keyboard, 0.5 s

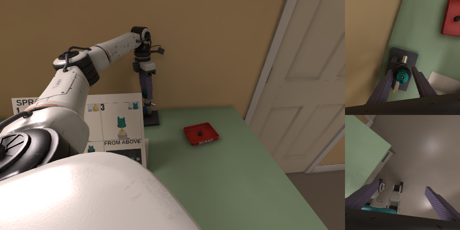R 371 174 -24, 0 100 0, 57 0 -82, 128. L -125 358 664, 0 100 0, 56 0 -83, 53. Base. Head 55 36. Camera 514, 0 59 81, 100 0 0

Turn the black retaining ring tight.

L> x40
